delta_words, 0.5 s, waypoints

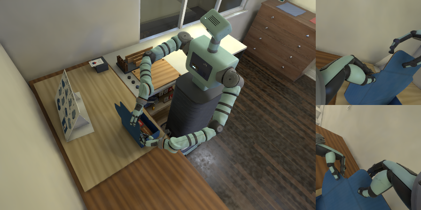R -47 952 598, -12 96 -25, -43 -27 -86, 38, tips 13 15 104, 18 65 105, 3 65 105. L -6 1028 552, -60 28 75, 78 0 63, 0, tips 13 -31 105, 18 -43 106, 4 -44 106. Base. Camera 2050, 7 79 61, 100 -9 0

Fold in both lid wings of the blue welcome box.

R away 1 open 1t500500500i500499500m500499500 L down 4 away 1 tipaway 0 open 1t504467482i498520488m501511494 B500500500
